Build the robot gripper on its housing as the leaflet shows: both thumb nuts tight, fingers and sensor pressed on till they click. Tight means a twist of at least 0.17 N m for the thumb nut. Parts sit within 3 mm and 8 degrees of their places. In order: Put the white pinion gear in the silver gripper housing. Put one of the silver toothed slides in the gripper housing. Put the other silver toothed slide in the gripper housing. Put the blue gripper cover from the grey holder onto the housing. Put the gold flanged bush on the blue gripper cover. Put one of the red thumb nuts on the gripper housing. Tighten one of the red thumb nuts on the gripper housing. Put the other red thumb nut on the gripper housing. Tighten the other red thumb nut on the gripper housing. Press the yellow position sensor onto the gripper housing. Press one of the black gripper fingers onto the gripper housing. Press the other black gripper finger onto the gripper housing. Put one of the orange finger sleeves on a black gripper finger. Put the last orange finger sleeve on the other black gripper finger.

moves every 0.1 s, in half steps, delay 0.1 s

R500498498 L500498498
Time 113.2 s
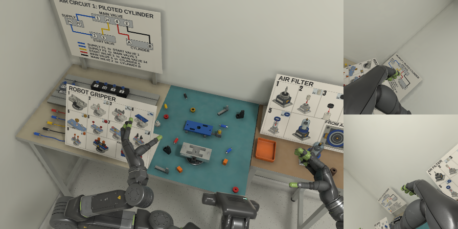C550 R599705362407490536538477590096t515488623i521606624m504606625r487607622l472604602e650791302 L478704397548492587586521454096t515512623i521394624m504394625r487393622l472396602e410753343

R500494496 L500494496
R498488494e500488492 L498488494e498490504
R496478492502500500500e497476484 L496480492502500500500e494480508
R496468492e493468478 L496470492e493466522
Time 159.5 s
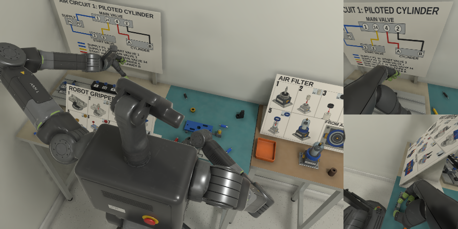C550 R497785405482591463410499543006t515531624i515562626m507544574r490540566l478539560e576751355 L448726499557581513522500402096t515512623i521394624m504394625r487393622l472396602e374651421

Rt500504500i501494500
Rt500504500i501493500
Rt500502499i501496498
Rt501506498i502491496m500500499r500500499l501500499
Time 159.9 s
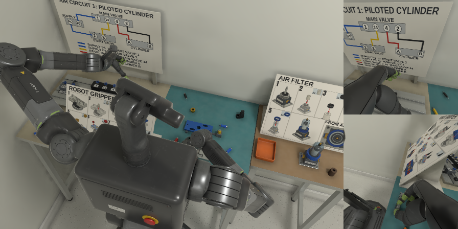C550 R497784405482591463410499543002t515534625i516558627m507544574r490540566l478539560e576751355 L447726499557581513522500402096t515512623i521394624m504394625r487393622l472396602e374651421

Rt501511496i502488495m500500497r500500497l501500497
R500498497t502513496
R500492497m500500497r500500497l501500497
R500488497i502488496m500500497r500500497l501500498
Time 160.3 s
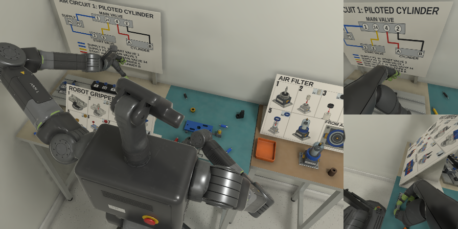C550 R497784405482591463410499543001t515534624i516556626m507544571r490540563l479539557e576751355 L448726499557581513522500402096t515512623i521394624m504394625r487393622l472396602e374651421

R502482499m500500497l501500498
R502478499m500500497r500500497l500500498
R502474499
R503476498m500500497r500501497l500500498
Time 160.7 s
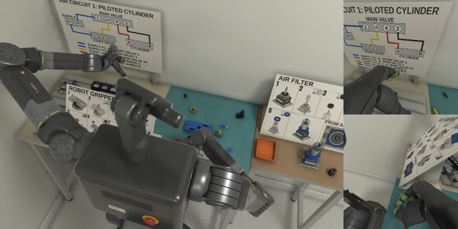C550 R497780405482591463410499543001t515534624i516556626m507544567r490540559l479539554e577750356 L448726499557581513522500402096t515512623i521394624m504394625r487393622l472396602e374651421

R502484499
R502492499m500500497r500501498l500501498
hold
hold
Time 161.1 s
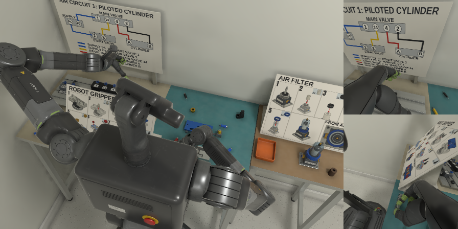C550 R497778405482591463410499543001t515534624i516556626m507544564r490541557l479540552e577749356 L448726499557581513522500402096t515512623i521394624m504394625r487393622l472396602e374651421

Rm500501499r500501499l500501499
hold
R502496499
R504478499502500499500r499501499l500501500
R510456503506498498500
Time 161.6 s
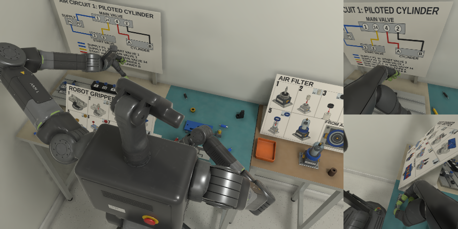C550 R497776405483592464410500543001t515534624i516556626m507545563r490542556l478542551e577749357 L448726499557581513522500402096t515512623i521394624m504394625r487393622l472396602e374651421

R524438509510498497500
R545432516512498496500
R572436529513498498500
R594444539515498496500
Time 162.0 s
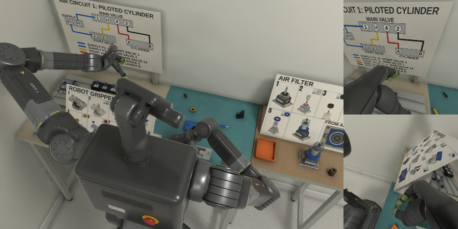C550 R505764409485595471409498541001t515534624i516556626m507545563r489543556l478542551e583744360 L447726499557581513522500402096t515512623i521394624m504394625r487393622l472396602e374651421

R606458545516496495500
R610470547516496495500
R604488545516496495500
R589504539515498496500
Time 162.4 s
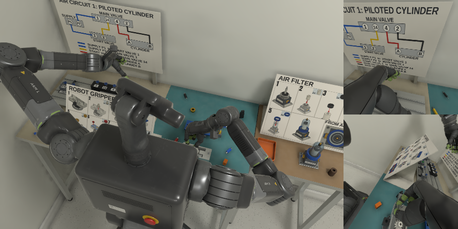C550 R527759420488598482408496539001t515534624i516556626m507545563r489543556l478542551e592735358 L448726499557581513522500402096t515512623i521394624m504394625r487393622l472396602e374651421

R561526524510498497500
R538542514509498498500
R518546504508498497500
R508538501508498497500
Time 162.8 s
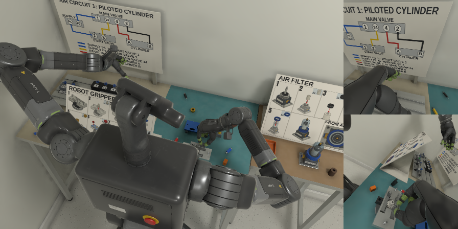C550 R536767425490599489407495537001t515534624i516556626m507545563r489543556l478542551e594735355 L448726499557581513522500402096t515512623i521394624m504394625r487393622l472396602e374651421

R502520499
hold
R499498498
hold
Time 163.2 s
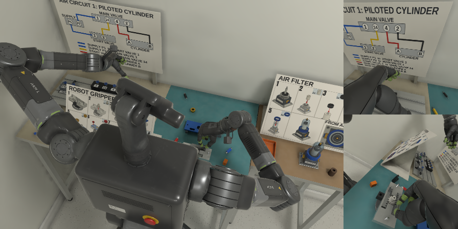C550 R536769425490599490407495536001t515534624i516556626m507545563r489543556l478542551e593736354 L448726499557581513522500402096t515512623i521394624m504394625r487393622l472396602e374651421

hold
hold
R502502496506502511500
R502504496510504520500
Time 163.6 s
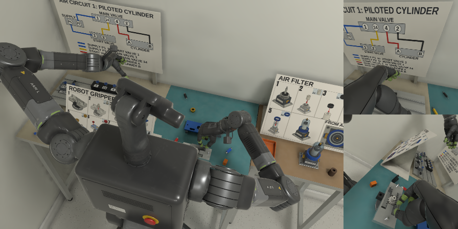C550 R536769425486599492408490537001t515534624i516556626m507545563r489543556l478542551e593737353 L448726499557581513522500402096t515512623i521394624m504394625r487393622l472396602e374651421

R504506495506504515500
R502504496
R500502497498500501500t503512496
R499502498495500504500
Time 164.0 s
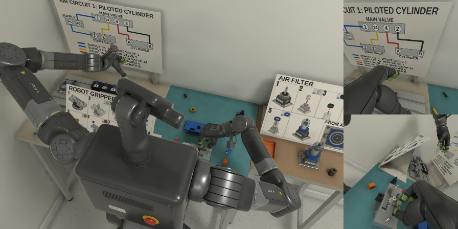C550 R536770425481598494409485538001t515535624i516556626m507545563r489543556l478542551e593738349 L448725498557581513522500402096t515512623i521394624m504394625r487393622l472396602e374651421

R498500497492500503500
R500498497492500503500
R501498502484500505500
R503500508474500509500
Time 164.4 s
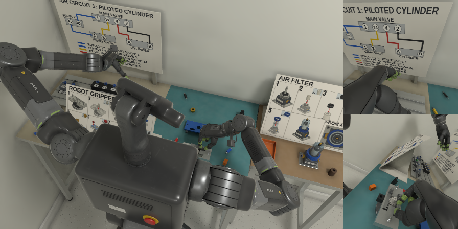C550 R536771424479597487409485539001t516535624i516557626m507545563r489543556l478542551e593738352 L448726499557581513522500402096t515512623i521394624m504394625r487393622l472396602e374651421

R504502512468500511500
R505502514468500511500
R503502508480500507500
R502502503
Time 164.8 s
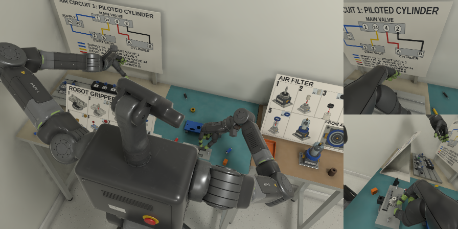C550 R536771426472591468410487542001t516535624i516557626m507545563r489543556l478542551e590738360 L448726499557581513522500402096t515512623i521394624m504394625r487393622l472396602e374651421

R502502499
R500502497
R500502497
hold
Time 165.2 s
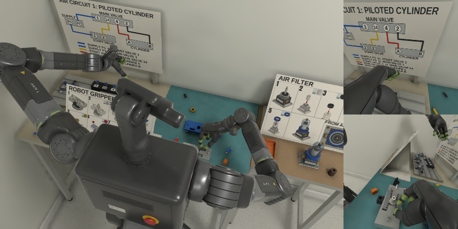C550 R536772426472591468410487542001t516535624i516557626m507545563r489543556l478542551e589738360 L448726499557581513522500402096t515512623i521394624m504394625r487393622l472396602e374651421

hold
hold
hold
R500500497
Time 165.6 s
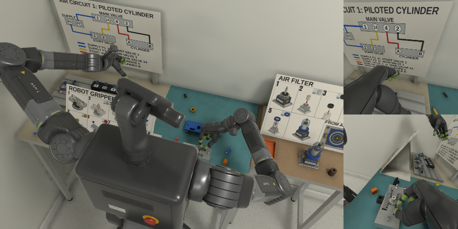C550 R536772426472591468410487542001t516535624i516557626m507545563r489543556l478542551e589738360 L448726499557581513522500402096t515512623i521394624m504394625r487393622l472396602e374651421

R499502498503502500500
R499504498
R499504498t502508498i501490497
Rt500503499i500497499
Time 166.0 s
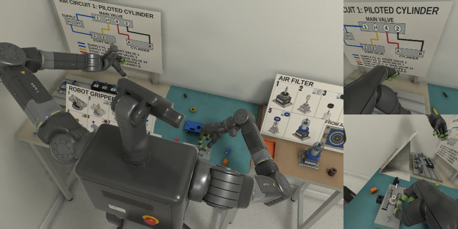C550 R536773427472591469410487543001t516535624i516557626m507545563r489543556l478542551e589739359 L448726499557581513522500402096t515512623i521394624m504394625r487393622l472396602e374651421

R500500497t500499500i500501500
Rt500499500i500501500
Rt500498500i500502500
Rt500498500i500502500
Rt500494500i499507499m500500502r500499501l500499501
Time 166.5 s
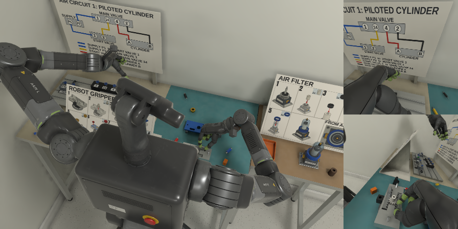C550 R536773426472591469410487543004t515533624i516559626m507545563r489543556l478542551e589739359 L448726499557581513522500402096t515512623i521394624m504394625r487393622l472396602e374651421

Rt500495500m500501504r500499502l500500503
Rt500498500m500500505r500498506l500499504
Rm499498507r500499504l501498506
hold
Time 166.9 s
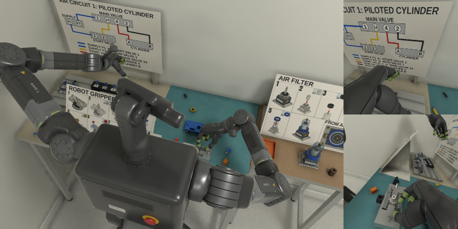C550 R536773426472591469410487543012t515528624i515566625m507545568r490541560l478541554e589739359 L448726499557581513522500402096t515512623i521394624m504394625r487393622l472396602e374651421

Rm500499504r500500502l501500502
Ri500499500m500500502l501500502
R502496499m500500502r500500502
R502494499m500501502r500500502
R503488500r500500502l500499501
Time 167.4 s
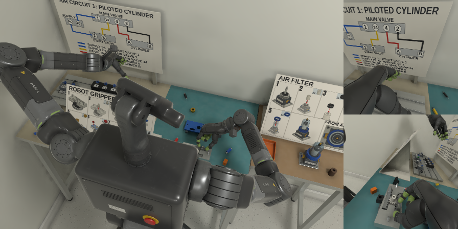C550 R536773427472591469410487543010t515529624i515566625m506543573r490541563l479540559e589738359 L448726499557581513522500402096t515512623i521394624m504394625r487393622l472396602e374651421

R504480502r500500502
R505470504r500500502
R506464505
R508466504
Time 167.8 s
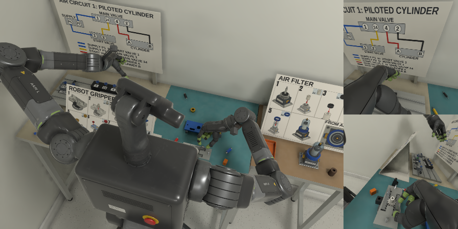C550 R537769427472591469411487543011t515529624i515565625m506544574r490540566l478539560e590737360 L448726499557581513522500402096t515512623i521394624m504394625r487393622l472396602e374651421

R507474502
R503484500
hold
hold
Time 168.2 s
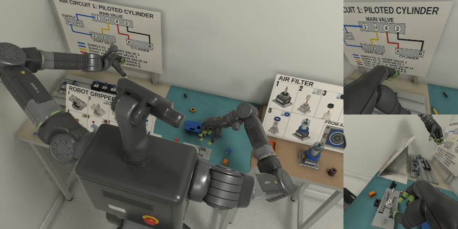C550 R538765428472591469411487543011t515529624i515565625m506544574r490540566l478539560e591736361 L448726499557581513522500402096t515512623i521394624m504394625r487393622l472396602e374651421

hold
Rt500498501i500502501m500500501
Rt499490502i500512502m499501511
Rt499476502i501525502m498510532
Rt500467499i504532499m497536546
Rt501470497i508527497m500557538
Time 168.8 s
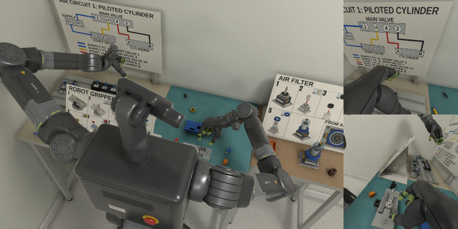C550 R538765428472591469411487543039t514513626i516585628m505548598r490540566l478539560e591736361 L448726499557581513522500402096t515512623i521394624m504394625r487393622l472396602e374651421

Rm502550517
Rm503529502
Rt500497499m501511499
hold
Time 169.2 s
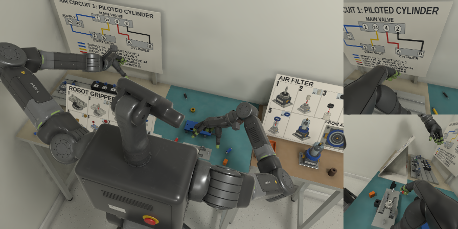C550 R538765428472591469411487543096t515489623i523603625m506604626r490540566l478539560e591736361 L448726499557581513522500402096t515512623i521394624m504394625r487393622l472396602e374651421

Rt500506501i501499500m500498500
R502490499502508499500t500510501i500494500m500492499
R502480503503520498500i500490500m500489500
R506478518504536495500t500506500m500490500
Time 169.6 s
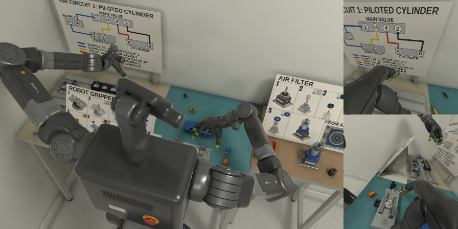C550 R538764429471591471412487546088t515496624i523598626m506601625r490540566l478539560e592735360 L448726499557581513522500402096t515512623i521394624m504394625r487393622l472396602e374651421

R506482535504548492500t500504500i500498499
R510498553503562488500t500505501m500499500
R510512563502572486500t500502500i500499500m500499500
R510524567502578486500i500499500
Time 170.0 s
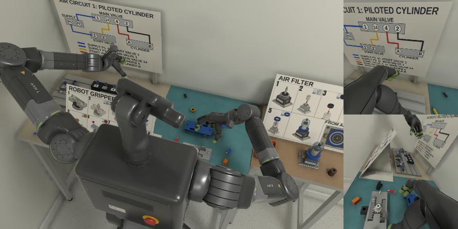C550 R539762438469594484434491574077t515502625i523593625m506594625r490540566l478539560e593736356 L448725498557581513522500402096t515512623i521394624m504394625r487393622l472396602e374651421

R509530568502580486500
R508536564499578486500
R506540561496578485500
R502544549495572486500
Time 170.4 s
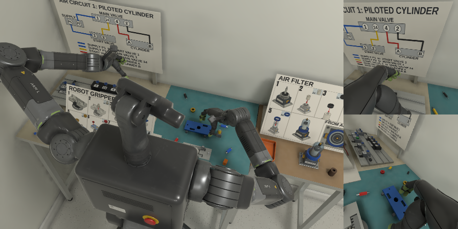C550 R541769452474597499482496598076t515501624i523592625m506593625r490540566l478539560e586741359 L448726499557581513522500402096t515512623i521394624m504394625r487393622l472396602e374651421

R498546537494564489500
R495542524496552491500
R494532512495538494500
R497518502496520495500
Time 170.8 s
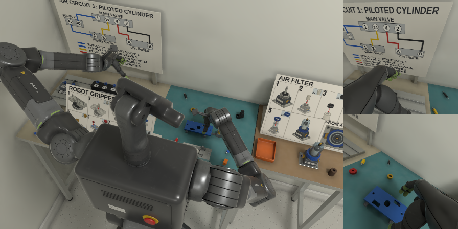C550 R540777460482598505523499597076t515501624i523592625m506593625r490540566l478539560e575748363 L448726499557581513522500402096t515512623i521394624m504394625r487393622l472396602e374651421

R500506500
hold
hold
R500508500
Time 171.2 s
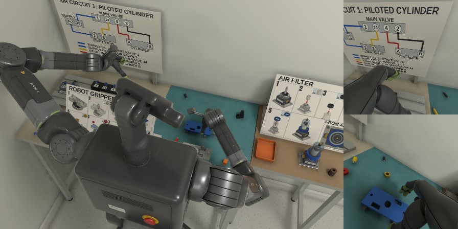C550 R540779460483598505529500596076t515501624i523592625m506593625r490540566l478539560e574749364 L448726499557581513522500402096t515512623i521394624m504394625r487393622l472396602e374651421

R498520501500502500500
R495528504
R495528504
R497524502
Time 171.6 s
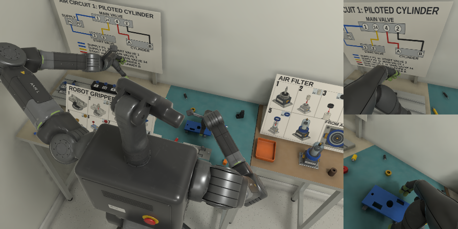C550 R539784461484599505530500596076t515501624i523592625m506593625r490540566l478539560e572750364 L448726499557581513522500402096t515512623i521394624m504394625r487393622l472396602e374651421

R496520501
R497512500
R499506498t500504500i500496500m500497500
Rt500506500i500494500m500495500
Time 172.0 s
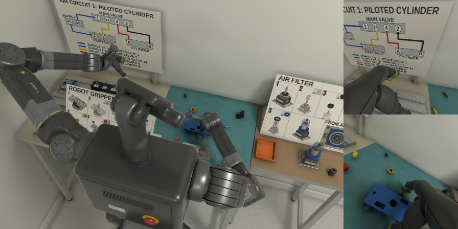C550 R538787462484599505530500596074t515502624i523591625m506592625r490540566l478539560e571751363 L448726499557581513522500402096t515512623i521394624m504394625r487393622l472396602e374651421

Rt500506500i500494500m500495500
Rt500506500i500494500m500495500
Rt499506500i500494500m500495500
R502498499t499505500i500495500m500495500
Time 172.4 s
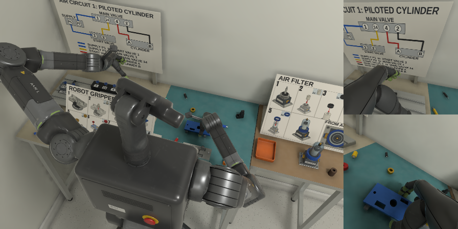C550 R538788462484599505530500596058t515511624i523583625m506585625r490540566l478539560e570751363 L448726499557581513522500402096t515512623i521394624m504394625r487393622l472396602e374651421

Rt500504500i501500500m500495500
Rt500499500m500495500
Rt500501500i500499500m500499500
Rt500510500i499494500m500496499r500500499l501500499
Rt501519498i499490499m500493498r500500497l501500497
Rt501524497i499489499m500490498
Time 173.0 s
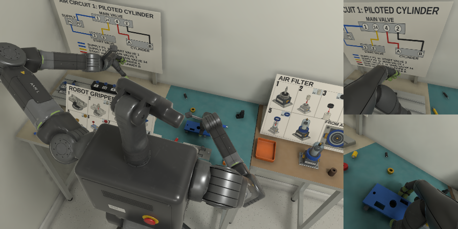C550 R538788462484599505530500596055t515511624i524582625m506582625r490540565l479539559e570751363 L448726499557581513522500402096t515512623i521394624m504394625r487393622l472396602e374651421

Rt501522497r500500497l501500497
R502492499t501523496i499488499m500489498r500500497l501501497
R502488499
R502480499r500500497l500500498
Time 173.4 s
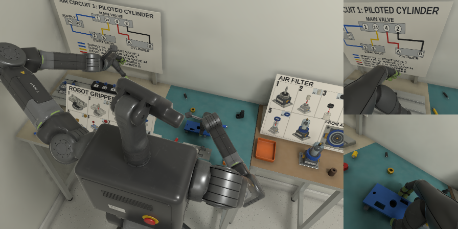C550 R538787462484599505530500596053t515513624i524581625m506581625r490540561l479539555e571751364 L448726499557581513522500402096t515512623i521394624m504394625r487393622l472396602e374651421

R502476496r500501497l500500498
R500472497
R500474497
R502482499r500501498l500501498
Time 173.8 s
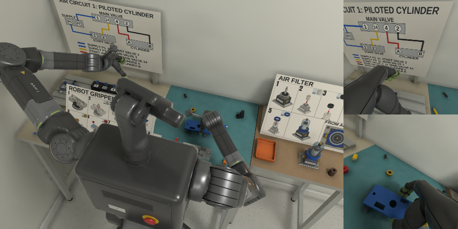C550 R539783462484599505530500596053t515513624i524581625m506582625r490541558l479540553e571750365 L448726499557581513522500402096t515512623i521394624m504394625r487393622l472396602e374651421

hold
hold
R500496497r500501499l500501499
hold
R499490496501500502500
